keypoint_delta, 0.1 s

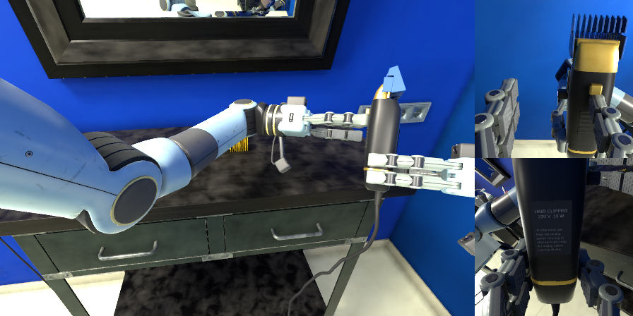R 218 224 318, -91 15 39, 41 55 73, 39. L 225 184 399, 92 -10 -38, -37 -56 -74, 68. Camera 362, 0 54 84, 100 0 0

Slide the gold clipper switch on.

R500500499504506506496496493 L492508490502501504499497498
